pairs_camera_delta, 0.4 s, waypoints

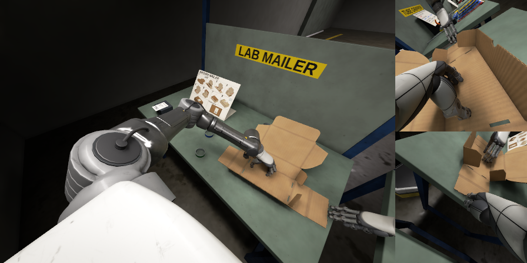R 677 426 539, 22 83 51, -62 -29 73, 34, tips 30 105 101, 28 152 109, 2 157 120, -19 157 105. L 359 222 759, 1 69 72, -88 -34 34, 72, tips 11 -7 134, 25 -93 135, 5 -96 135, -12 -97 131. Base. Camera 1567, 0 -70 -71

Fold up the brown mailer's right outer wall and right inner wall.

R: position x=-10 y=-15 z=-2 rotation rx=+6.9 ry=-5.0 rz=+3.9 grip=+7 thumb thumb_x=+0 thumb_y=+0 thumb_z=+0 index index_x=+0 index_y=+3 index_z=-4 middle middle_x=+5 middle_y=+17 middle_z=-23 ring ring_x=+1 ring_y=-1 ring_z=+1 | L: position x=-6 y=+12 z=+11 rotation rx=-0.4 ry=-0.2 rz=+0.6 grip=-1 thumb thumb_x=+0 thumb_y=-2 thumb_z=+0 index index_x=+0 index_y=-1 index_z=+0 middle middle_x=+1 middle_y=-1 middle_z=+0 ring ring_x=+0 ring_y=+0 ring_z=+0 | base forward=+0 left=+0 turn_left=+0.0
